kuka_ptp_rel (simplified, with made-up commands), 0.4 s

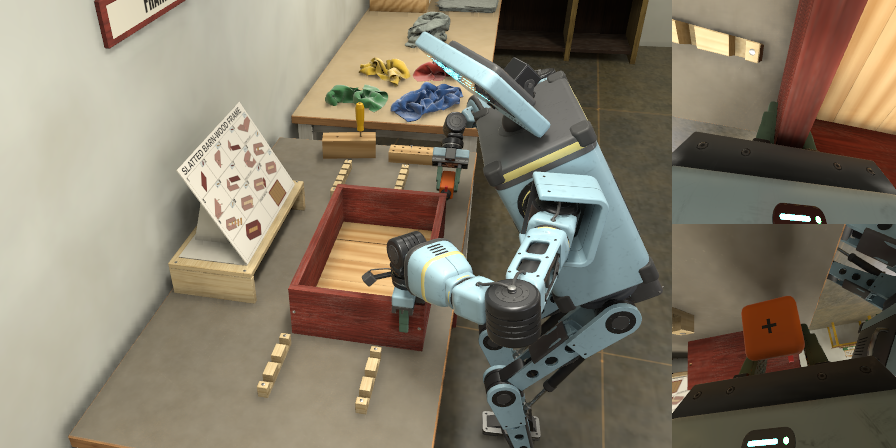R joints 122 114 -117 136 122 -55 98, 259 -315 71, 11 75 -65, -99 13 -2, 42. L joints 124 74 -102 131 -95 83 50, 382 321 73, 1 0 -100, -14 -99 0, 19. Torso joints 368. Base. Camera 390 1494 1117, 10 -83 -55, -99 -10 -3

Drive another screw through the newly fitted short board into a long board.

R: PTP_REL {A1 -0.03, A2 -0.18, A3 -0.06, A4 0.03, A5 -0.05, A6 0.22, A7 0.10}
R: GRIP(31.9)
L: PTP_REL {A1 0.01, A2 -0.04, A3 0.01, A4 0.01, A5 0.00, A6 0.02, A7 0.05}
L: GRIP(0.4)
